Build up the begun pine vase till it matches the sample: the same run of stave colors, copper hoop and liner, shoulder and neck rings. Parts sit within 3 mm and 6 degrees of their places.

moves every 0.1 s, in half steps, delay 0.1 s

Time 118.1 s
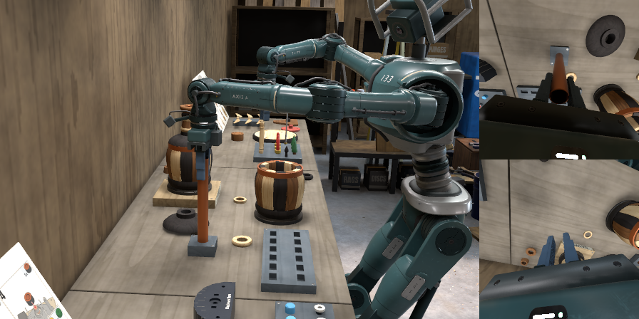C515 R525586728497600499545500411017e587527774 L481595590500600500524500597027e552542563

L500496500
L500478500
L501454501e502474504
L507436510e504464504
L518426522e507462501
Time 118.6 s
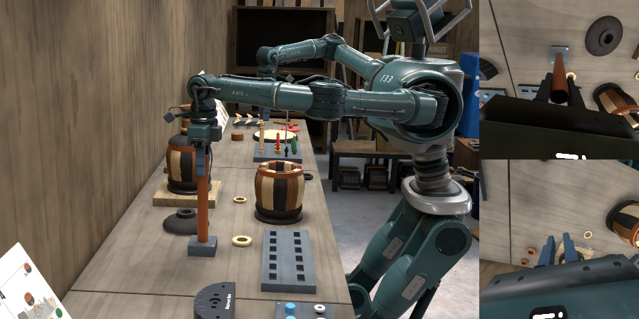C515 R524586728497600499545500411017e587527774 L482591590500600500524500597027e552539563

L536422543501500499500e514462494
L555420564504498498500
L567422577506498500500
L573426583507500498500
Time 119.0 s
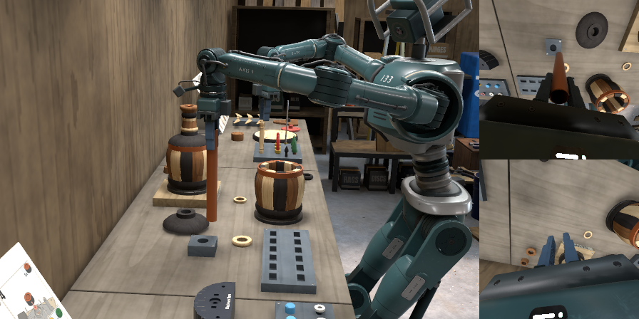C515 R524586728497600499545500411017e587527774 L489575598500600501523499597027e554531562

L576434586507500498500
L577438587506500497500e507466510
L577442590507500498500e505464515
L579446591507500498500e502466521
